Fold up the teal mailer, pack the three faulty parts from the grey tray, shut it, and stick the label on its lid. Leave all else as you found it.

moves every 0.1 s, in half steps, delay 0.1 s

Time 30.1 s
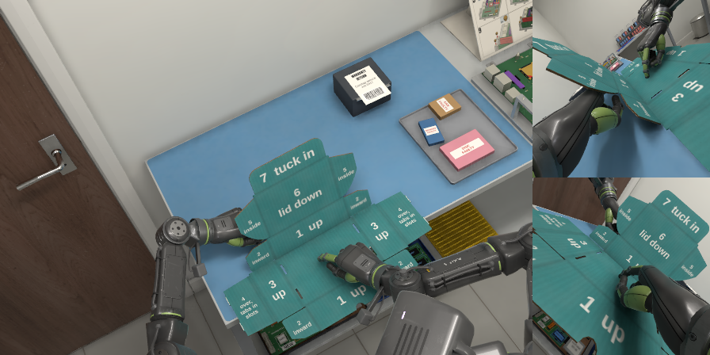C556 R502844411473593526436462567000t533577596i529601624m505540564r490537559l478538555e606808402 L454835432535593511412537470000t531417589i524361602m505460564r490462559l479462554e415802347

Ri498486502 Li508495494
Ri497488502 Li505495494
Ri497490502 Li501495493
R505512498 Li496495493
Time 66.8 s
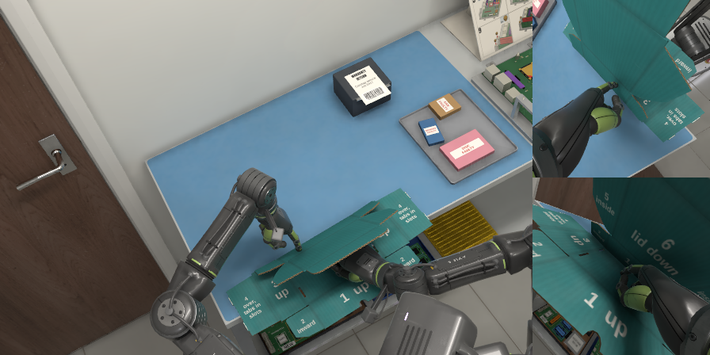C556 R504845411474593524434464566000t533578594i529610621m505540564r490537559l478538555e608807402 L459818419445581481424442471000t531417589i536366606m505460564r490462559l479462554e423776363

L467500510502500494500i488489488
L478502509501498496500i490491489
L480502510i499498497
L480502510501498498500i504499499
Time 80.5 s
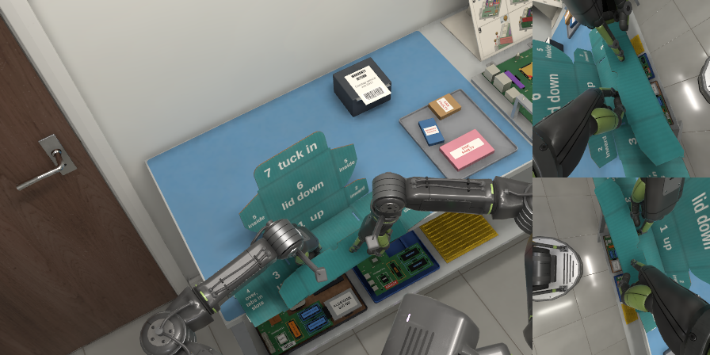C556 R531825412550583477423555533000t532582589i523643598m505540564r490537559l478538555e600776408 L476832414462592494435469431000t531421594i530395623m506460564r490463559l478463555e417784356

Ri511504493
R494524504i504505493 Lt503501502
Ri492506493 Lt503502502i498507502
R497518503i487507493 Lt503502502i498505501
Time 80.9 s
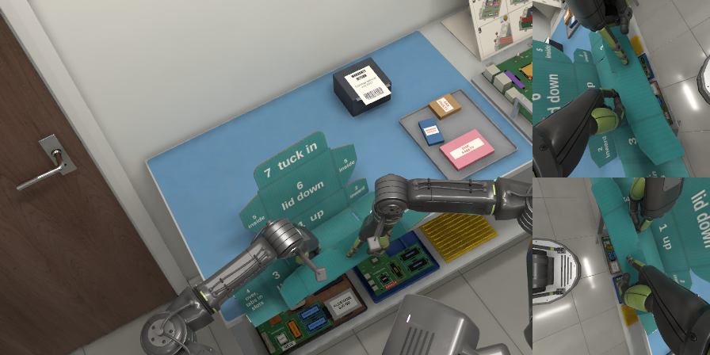C556 R530827413548585477422553534000t532582589i540642597m505540564r490537559l478538555e601777408 L476832414462592493435468431000t531421593i530399624m506460564r490463559l478463555e417784356

Ri487506493 Li498504501
Ri487506493 Lt503503503i498503501
Ri487505493 Li497502501
Ri486501500 Lt504504504i497501501
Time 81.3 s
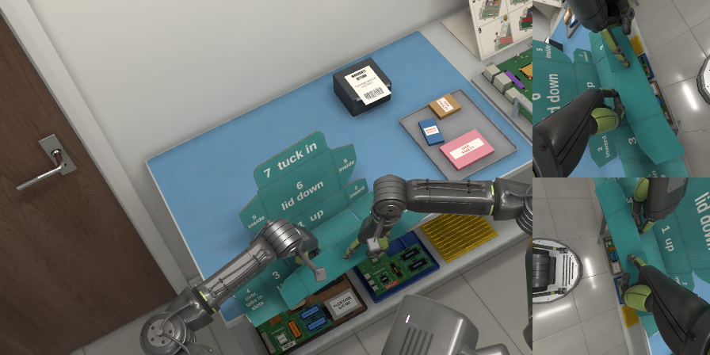C556 R530827412548585477422553532000t532582589i539645593m505540564r490537559l478538555e600777408 L476832414462592493435468431000t532421593i530398624m506460564r490463559l478463555e417784356

Ri486496506 Li497500500
Ri486493510 Li496499500
Ri486495508 Li496498499
Ri486497507 Lt504505505i496497499
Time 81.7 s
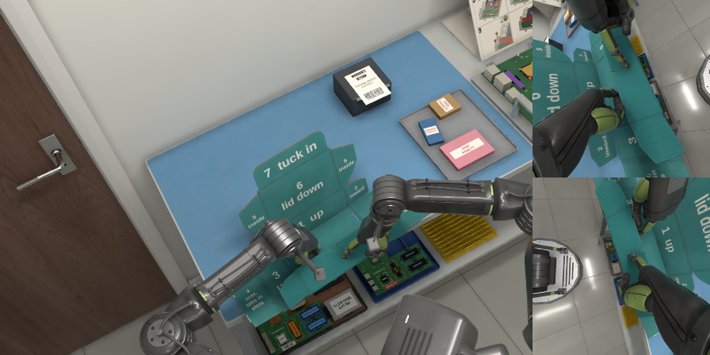C556 R530827412548585478421553532000t532582589i539645592m505540564r490537559l478538555e600777408 L476832414462592493435468431000t532420592i530397624m506460564r490463559l478463555e417784356

Ri486497507 Lt504505506i495496499
Ri486495507 Lt504506507i495495498
Ri486493509 Li495494498
Ri486495507 Lt504507508i495493498
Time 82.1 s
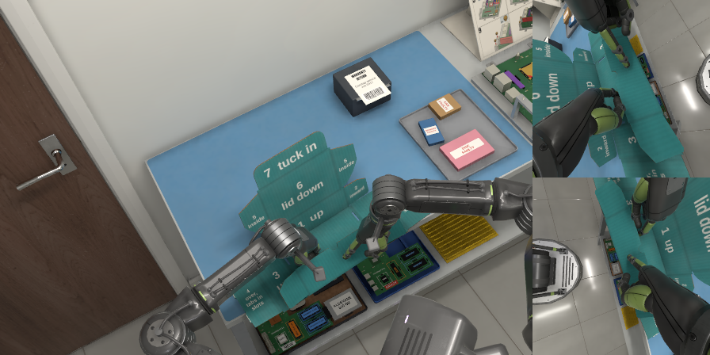C556 R529827412548585478421553532000t532582589i538644595m505540564r490537559l478538555e600777408 L476832414462592492435468431000t532420592i529396623m506460564r490463559l478463555e417784356

Ri486495507
Ri486497505 Lt504508509i498495498
Ri486498503 Li499494498
Ri486500501 Lt503509510
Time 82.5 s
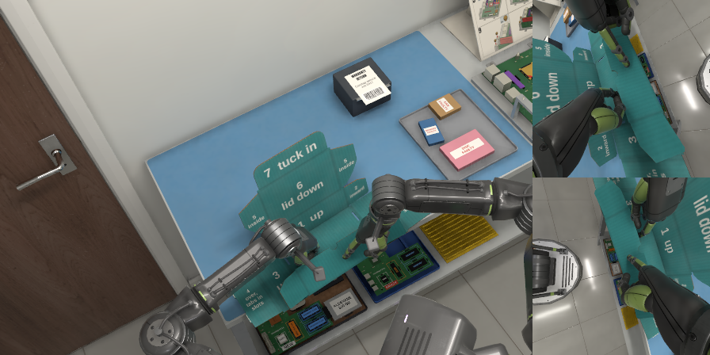C556 R529827413548585478421553532000t532582589i538644596m505540564r490537559l478538555e600777408 L475832414462592492435468431000t533420592i525391622m506460564r490463559l478463555e417784356

Ri486502499 Li500495498
Ri486499501 Lt503510510i501494498
Ri486499502 Lt503510511
Ri486499502 Li502494498
Ri486494508 Lt503510511i502493497
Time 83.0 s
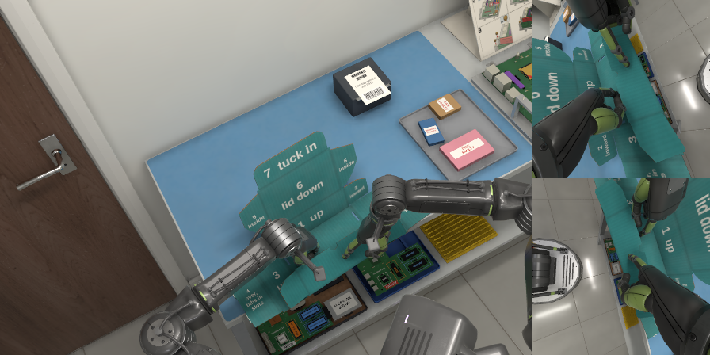C556 R529827412548585478421553532000t532582589i538645593m505540564r490537559l478538555e600777408 L475832414462592492436467431000t533421593i526391622m506460564r490463559l478463555e417784356

Ri485492511 Li503493497
Ri485491511
Ri485491511 Lt503510511i504493497
Ri485489512
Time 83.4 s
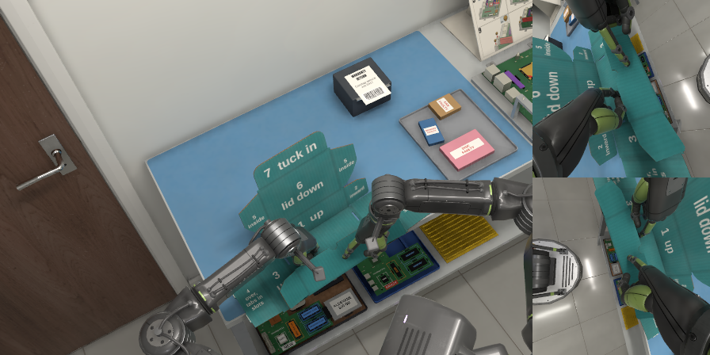C556 R529827412548585478421553532000t532582589i537644596m505540564r490537559l478538555e600777408 L475832414462592492436468431000t533422594i527390621m506460564r490463559l478463555e417784356

Ri485488512
Ri485489511 Lt502509509i504494498
Ri486493507 Lt502509509
Ri487499501
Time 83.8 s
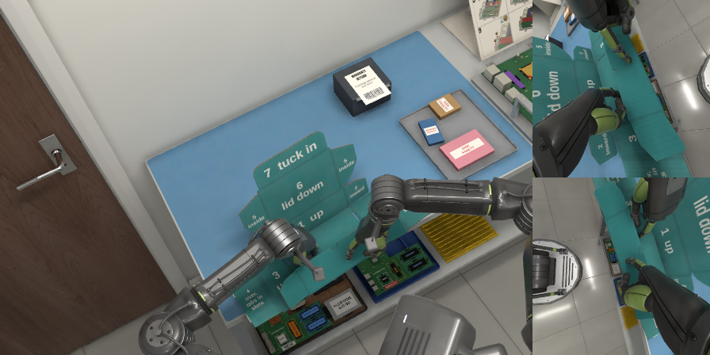C556 R529827413548585477421553532000t532582589i535638602m505540564r490537559l478538555e600777408 L475832414462592492436468431000t533423595i528390621m506460564r490463559l478463555e417784356

Ri487505496
Ri488509491 Lt502507507i504495497
Ri488511488 Lt502506507
Ri488513484 Li505494497
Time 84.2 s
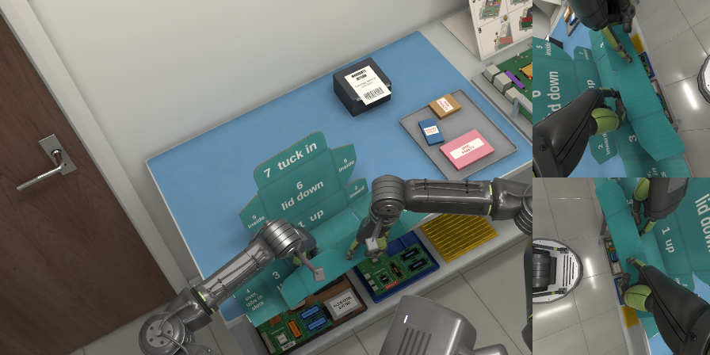C556 R529827412548584477422554532000t532582589i535639601m505540564r490537559l478538555e600777408 L475832414462592493436468430000t533424597i528390622m506460564r490463559l478463555e417784356

Ri488512484 Lt503505506i505494497
Lt503504505
hold
Ri488510486 Lt503504504
Ri487509488 Lt503503504i506495498
Ri487507491
Ri487504496 Lt503503503
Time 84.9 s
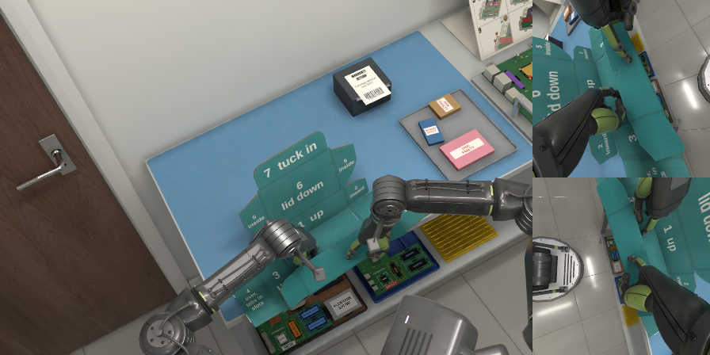C556 R530827412549584477422554531000t532582589i535642596m505540564r490537559l478538555e600777408 L475832414461592492436467430000t532424596i528390621m506460564r490463559l478463555e417784356

Ri487501500 Lt503503503
Ri486498504 Lt503502503
Ri486496506 Lt503502502
Ri486497505
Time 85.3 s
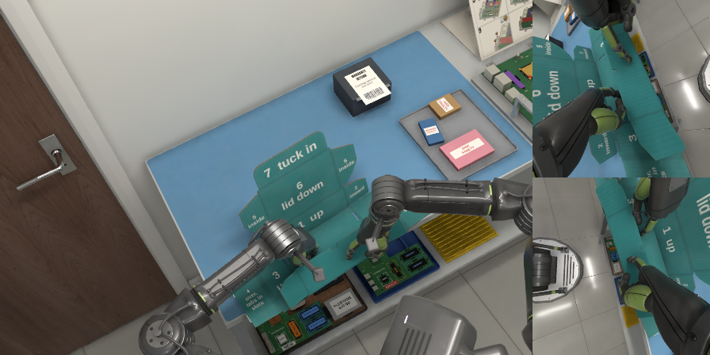C556 R529827412549584477422554531000t532582589i535640600m505540564r490537559l478538555e600777408 L474832414462592493436468430000t533423596i529389621m506460564r490463559l478463555e416784355

Ri487500501 Lt502502502
Ri487505495 Li505497498
Ri488509489
Ri488510488 Lt502502502
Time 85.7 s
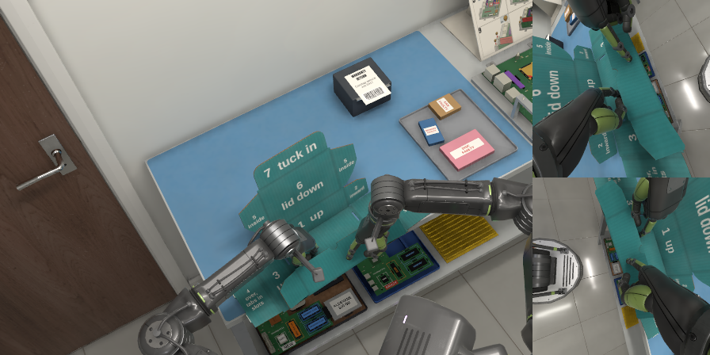C556 R529827412549584477422554531000t532582589i534639602m505540564r490537559l478538555e600777408 L474832414462592493436468430000t533423595i529389621m506460564r490463559l478463555e416784355

Ri488511487 Li506498499
Ri488512484 Lt502501501
Ri488512484
Ri487509488 Lt501501501
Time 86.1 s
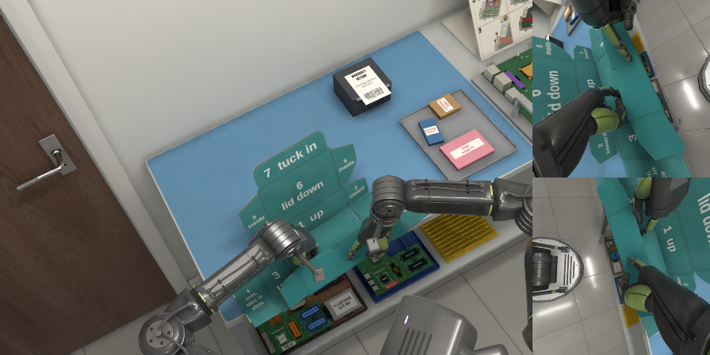C556 R530827412549584477422554531000t532582589i535642598m505540564r490537559l478538555e600777408 L474832414461592493436468430000t533423596i529389621m506460564r490463559l478463555e416784355

Ri487506493 Lt501500500i506498500
hold
Li506499499
Ri487506492 Li506500499
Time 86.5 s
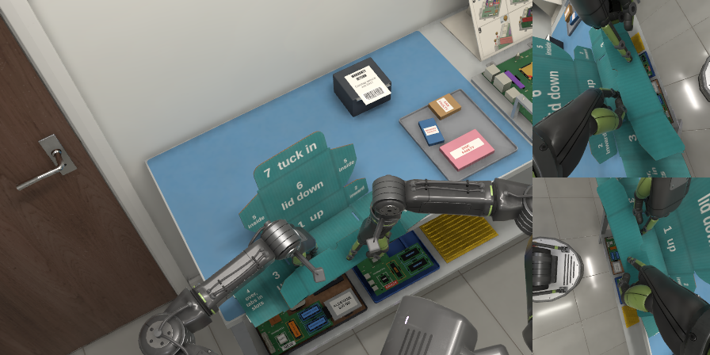C556 R530827412549584477422554531000t532582589i535642599m505540564r490537559l478538555e600777408 L475832414462592493436468430000t533423596i528390622m506460564r490463559l478463555e416784355

Ri487506492 Lt502499499i506499499
Ri487506492 Li506499499
Ri487507491
Ri487509490 Lt501499499
hold
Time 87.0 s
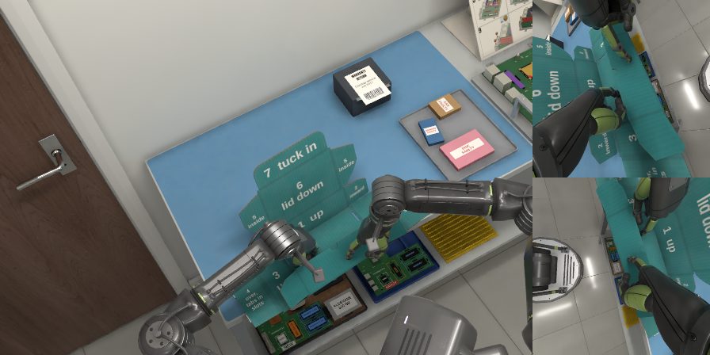C556 R530827412549584477422554531000t532582589i535641598m505540564r490537559l478538555e600777408 L474832414462592493436468430000t533423595i529389621m506460564r490463559l478463555e416784355

Ri487507492 Lt501499499
Ri487509488 Li506500500
Ri488510487
Ri488511486 Li507500500
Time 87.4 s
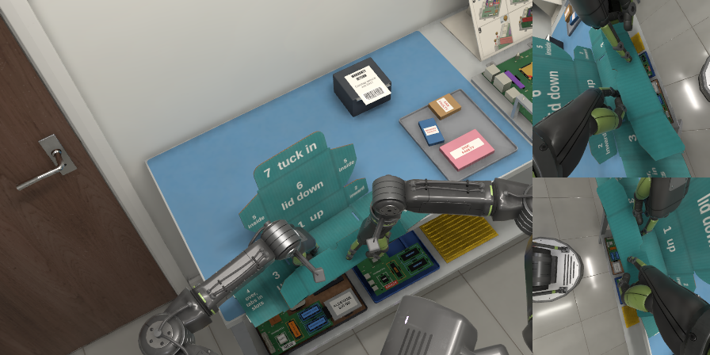C556 R530827412549584477422554531000t532582589i535642598m505540564r490537559l478538555e600777408 L475832414462592493436468430000t533422595i528389621m506460564r490463559l478463555e416784355

hold
Ri488510485
Ri487509488
Ri487506491
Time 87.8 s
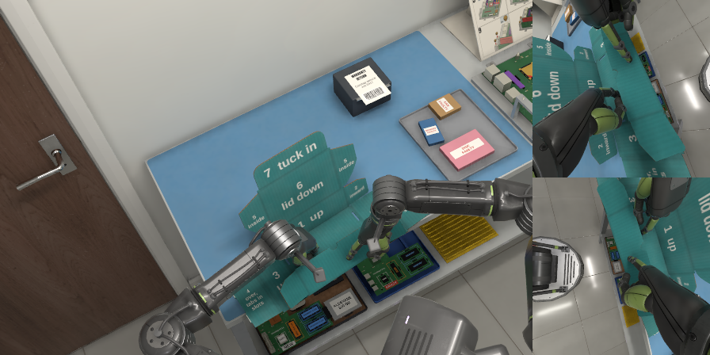C556 R530827412550584477422554531000t532582589i535643597m505540564r490537559l478538555e600777408 L475832414461592493436468430000t533422594i528390621m506460564r490463559l478463555e416784355

Ri487506492
Ri487505492
hold
Ri487507492 Lt500501500i508500499
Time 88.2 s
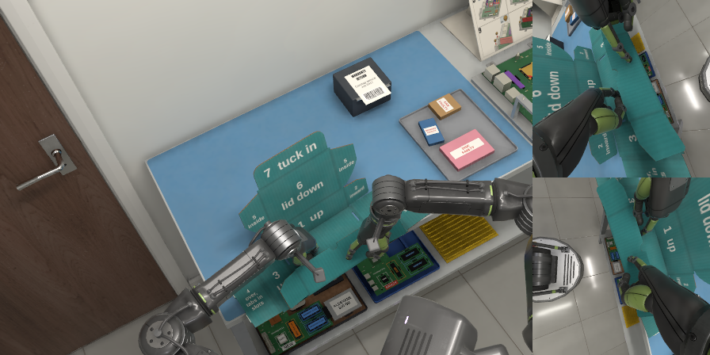C556 R530827412549584477422554531000t532582589i535642597m505540564r490537559l478538555e600777408 L475832414462592493436468430000t533421594i528390621m506460564r490463559l478463555e416784355

Ri487504498
Ri486499503
hold
Ri487502499 Li508501500
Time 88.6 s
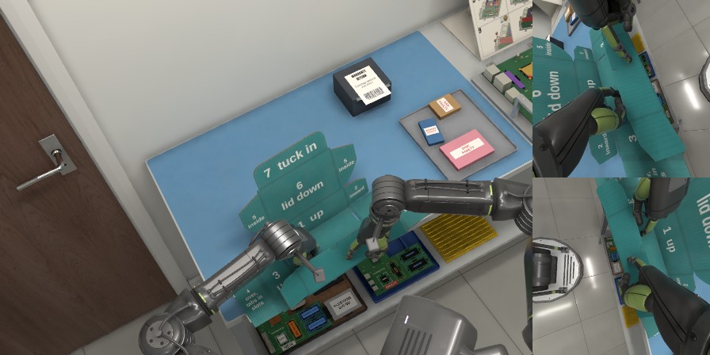C556 R530827412549584477422554531000t532582589i535641599m505540564r490537559l478538555e600777408 L475832414462592493436468430000t533422594i528390621m506460564r490463559l478463555e416784355

Ri487502499
Ri487504496
Ri487508491
Ri488510488 Lt500500501i508502501
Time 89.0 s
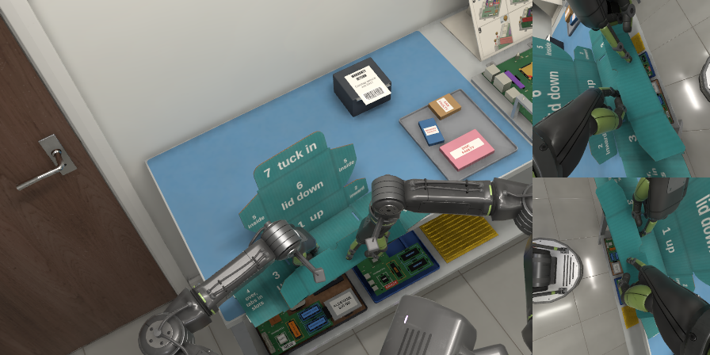C556 R529827412549584477422554531000t532582589i534640600m505540564r490537559l478538555e600777408 L475832414462592494436468430000t533422594i528390621m506460564r490463559l478463555e416784355

Ri488511485
Ri487509489
Ri487506493 Li509501500
Ri487506493
Li509500499
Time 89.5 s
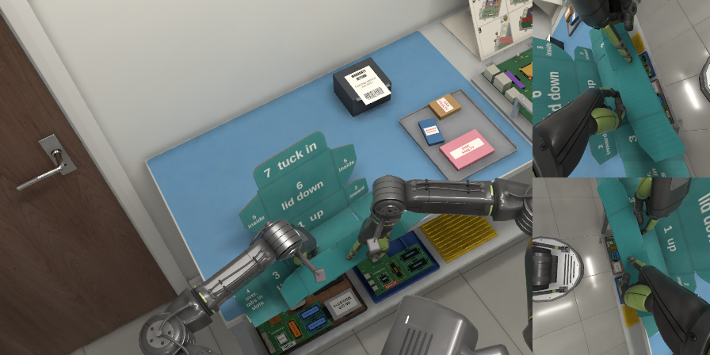C556 R530827412549584477422554531000t532582589i535642598m505540564r490537559l478538555e600777408 L475832414461592494436468430000t533422595i528391622m506460564r490463559l478463555e416784355

Li509499499
Ri487506493
Li509500499
Li510499499
Li510500499
hold
hold
hold
Li510500499
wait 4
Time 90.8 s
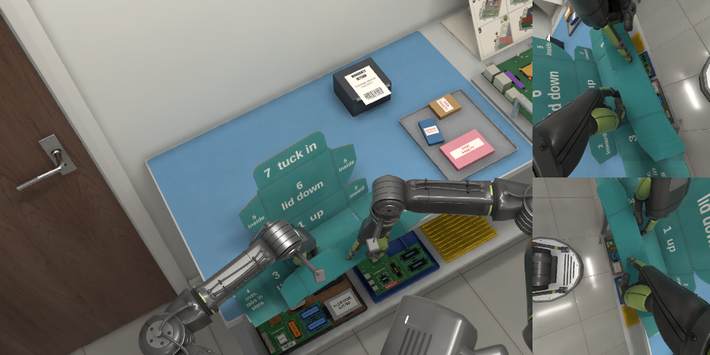C556 R530827412549584477422554531000t532582589i535642599m505540564r490537559l478538555e600777408 L475832414461592494436468430000t533422595i529390621m506460564r490463559l478463555e416784355

hold
hold
hold
hold
hold
hold
hold
hold
hold
Li511501499
hold
hold
Li510501500
Li510502500
hold
Li510501500
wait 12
Li510501499
hold
hold
R500502513500504487500 L498526493
R497484514500502489500 L498526495
R508482507504500499500 L497526497
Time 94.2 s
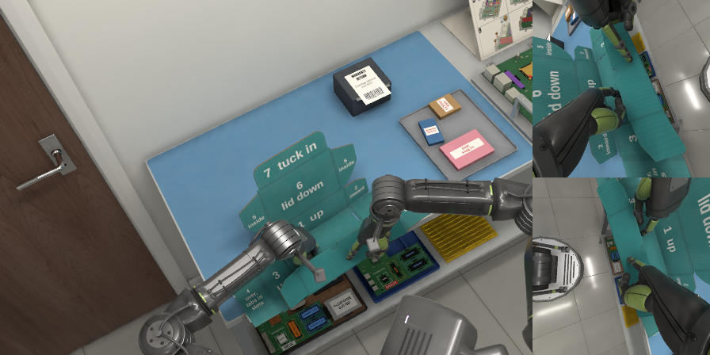C556 R530827412550584478422555530000t532582589i534642598m505540564r490537559l478538555e600777408 L475832414461592494436468430000t533422595i529390621m506460564r490463559l478463555e416784355

R525492494508496513500i487505492 L497526497i508501500
R541502487510490520500i489504492
R546508489509488522500i494504492 Li506500500
R541510493506488519500i504505493
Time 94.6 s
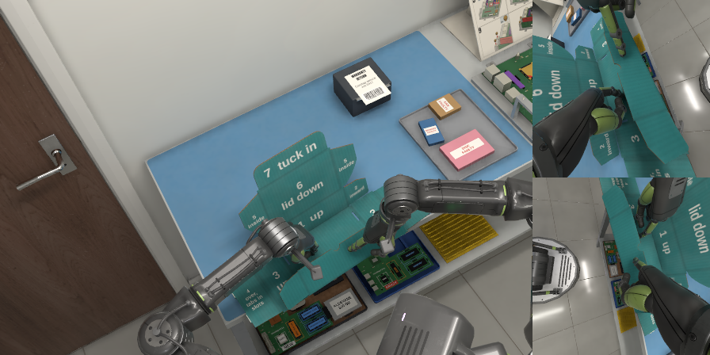C556 R532825412545588483417548529000t532582589i521647592m505540564r490537559l478538555e609777406 L474832415463592494435469430000t533422595i533392621m506460564r490463559l478463555e416784355

R533512497504490514500i514504494 L497524490i505498499
R529512497502492511500i514503494 L498512489
R530512498502492513500i514499499 L500496489i504497499
R553518506502486518500i502496505 L505492491494494506500i503499499
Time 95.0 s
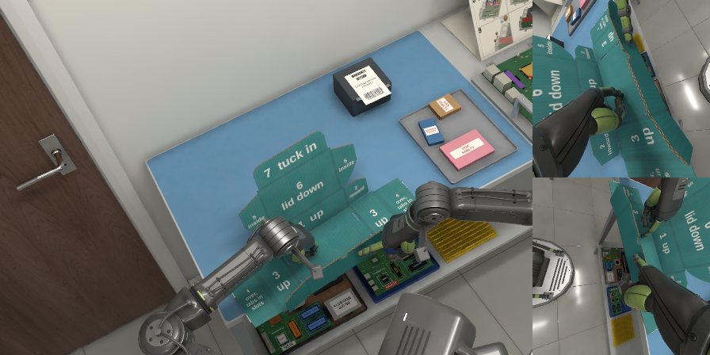C556 R541828411533594491409534522000t532582589i529651586m505540564r490537559l478538555e622782401 L474832415462592492436468431000t533422595i533391621m506460564r490463559l478463555e416784355

R581526518503478520500i496497506 L513494492501486503500
R593530531503476520500i493499503e588522431 L518494491506480500500i495500500
R592532541502476518500i495499501e568514439 L515496495507480498500i494500501
R561522532500484511500i498498503 L508506496504486499500i494500501
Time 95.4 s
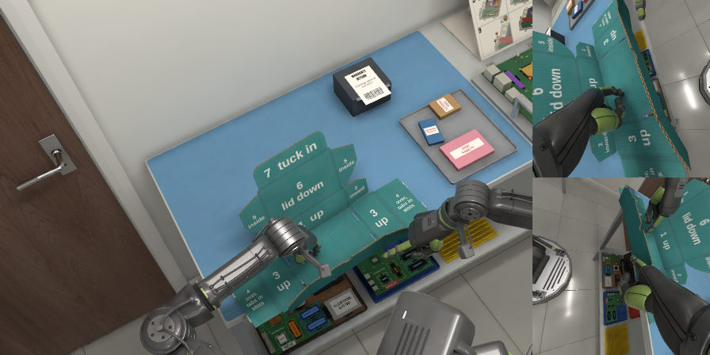C556 R553832414521598496403521511000t532582589i530646593m505540564r490537559l478538555e640787389 L476831414461592490441467426000t533422595i536390620m506460564r490463559l478463555e417783357

R521510512i499500500 L501520496
L498522499i498501500
Ri500501498 L495526496
L493528495
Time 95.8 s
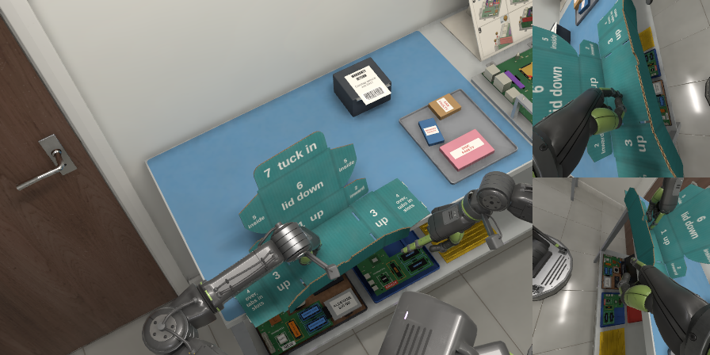C556 R563836419514599498401514503000t532582589i527644596m505540564r490537559l478538555e645788385 L478832413464593490447471420000t533422595i529391622m506460564r490463559l478463555e418784357

L492526497
Ri500503496
hold
L492524497i501497499
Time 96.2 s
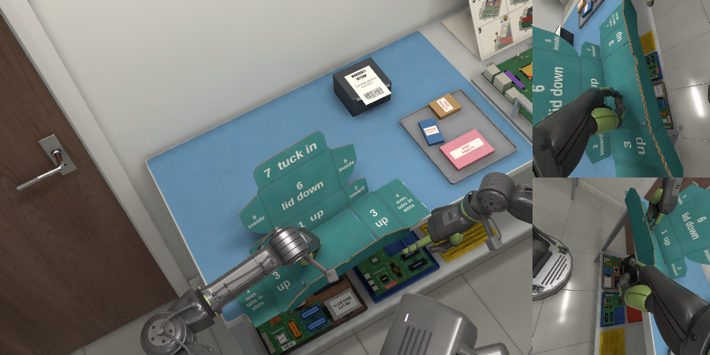C556 R563836419515599498401515503000t532582589i527643598m505540564r490537559l478538555e644788385 L478833413466594493446474420000t533422595i528392622m506460564r490463559l478463555e417785356

hold
R497500501 Li501496499
hold
R497500501
hold
Li502496499
hold
R502504511499498502500 Li502495499
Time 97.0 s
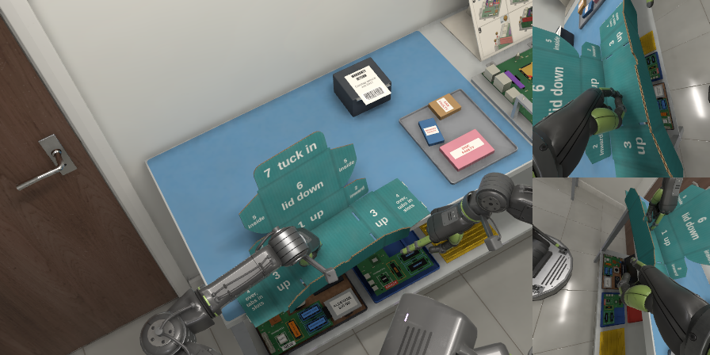C556 R563836419515599498401515503000t532582589i527644596m505540564r490537559l478538555e644788385 L478833413466594493446474420000t533422595i528392622m506460564r490463559l478463555e417785356

R512512538 Li502494498
R511516559499496502500
R498510567499490502500
R480502563499486502500
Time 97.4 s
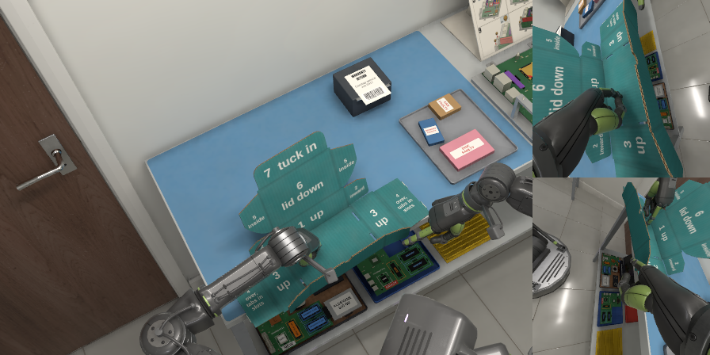C556 R565838427513599498401513500000t532582589i527644596m505540564r490537559l478538555e643789386 L478833413466594493446474420000t533422595i528392622m506460564r490463559l478463555e417785355

R469498559500484500500 Li502494497
R460498554500482500500i501505493 Li502493497
R450500546500480500500i500505493
R441500534500478500500i498505493e430494541 Li502493497
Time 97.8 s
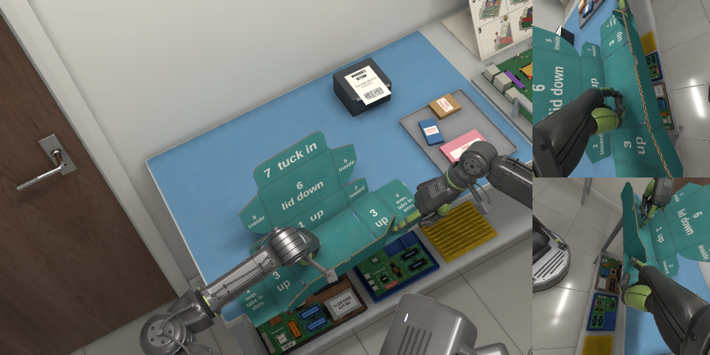C556 R558838439512599499402512486000t532582589i528646595m505540564r490537559l478538555e631791395 L478833413466594493446474420000t533422595i529392622m506460564r490463559l478463555e417785355

R437498522500476500500i498504493 Li502492497
R436498507502476501500i497504493
R439498487500474500500i498504493
R452498468500472500500i500504493 Li502491497
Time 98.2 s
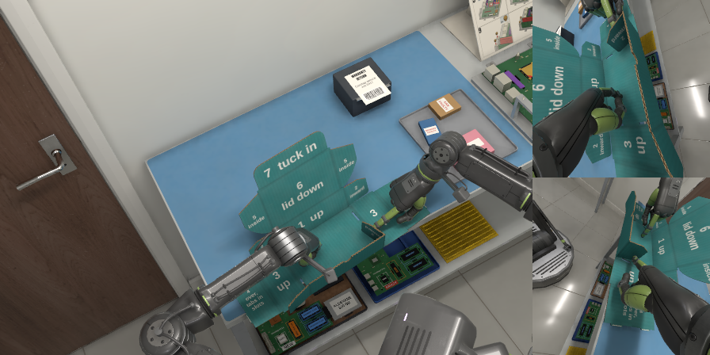C556 R544838442512599502406512468000t532582589i525648590m505540564r490537559l478538555e617791403 L478833413466594493446474420000t533422595i529392622m506460564r490463559l478463555e417785355

R468502453500472500500i503504493
R485506452500476500500i506503495 Li501491496
R495504473i509501498 Li501495497
R503502503i509498502 Li501494497
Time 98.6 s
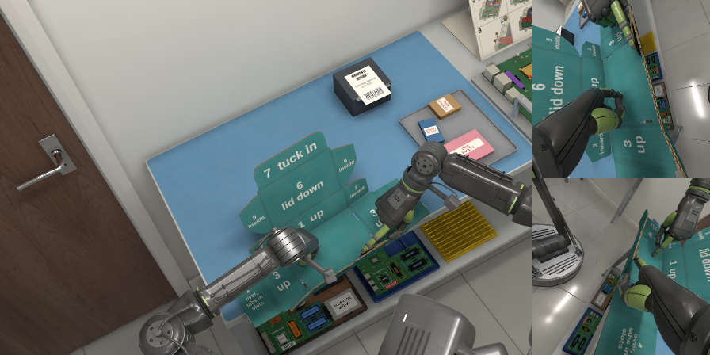C556 R538838434512599504413512452000t532582589i526651586m505540564r490537559l478538555e612792404 L478833413466594493446475420000t533422595i529391623m506460564r490463559l478463555e416785355

R508498531498508499500i507494508 Li501491496
R518498546500514500500i502490514
R528500546500516500500i494488515 Li501490495
R540502537500516500500i488488514e522492493
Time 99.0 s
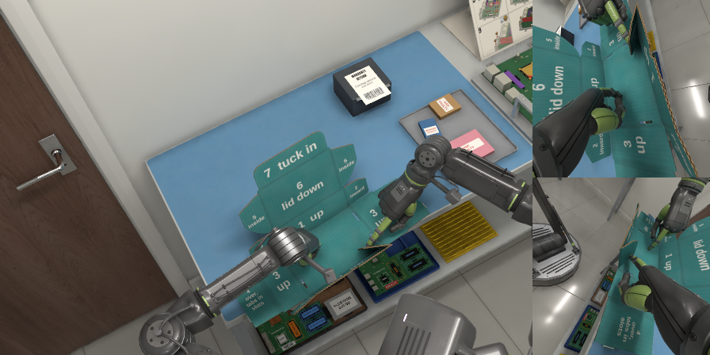C556 R540838438512599503411512456000t532582589i534646593m505540564r490537559l478538555e612792405 L478833413466594493446475420000t533422595i529391622m506460564r490463559l478463555e417785355

R548502525500514500500i490496504
R549502530499516502500i498503496 Li501492497
R538506556498520506500i503506493
R527508580499524510500i503505494
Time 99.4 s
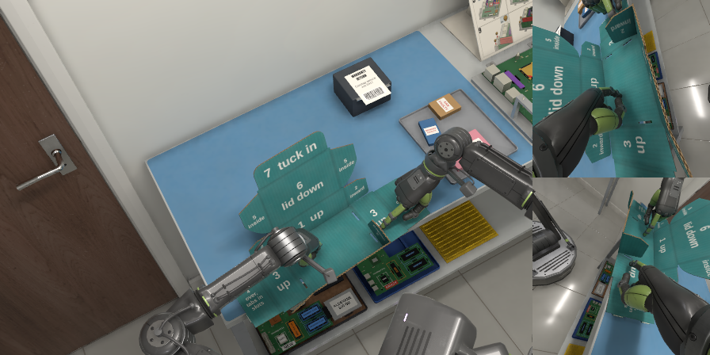C556 R549838445511599501406511467000t532582589i523638603m505540564r490537559l478538555e617791403 L478833413466594493446474420000t533422595i529391621m506460564r490463559l478463555e417785355

R518510589498530512500i502503497
R506510585499536510500
R487510567501536504500
R466512541502532501500
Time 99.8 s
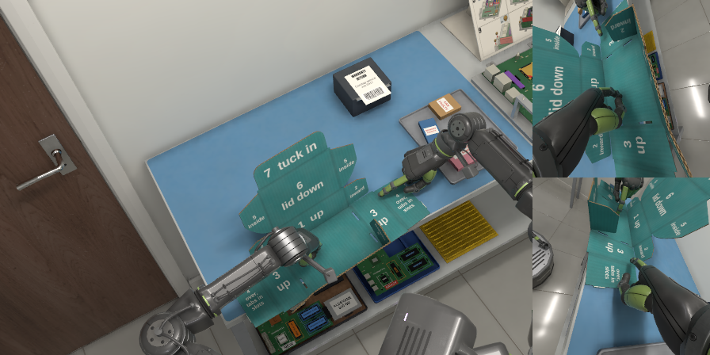C556 R553841464503600498400503493000t532582589i527643597m505540564r490537559l478538555e610792405 L478833413466594493446474420000t533422595i529391621m506460564r490463559l478463555e417785355

R443516512502518501500e477502505
R441518494502506501500
R467508492
R494500492500494500500i501501499
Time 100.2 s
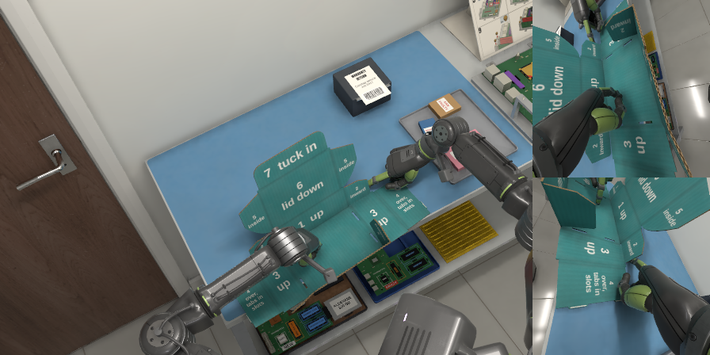C556 R542844466502600498400502504000t532582589i526643598m505540564r490537559l478538555e604793406 L478833413466594493446474420000t533422595i529391621m506460564r490463559l478463555e417785355

R518490485500480500500i502501498
R521482471501472498500i502501498
R505476457500474494500i503501498
R484476448501482492500
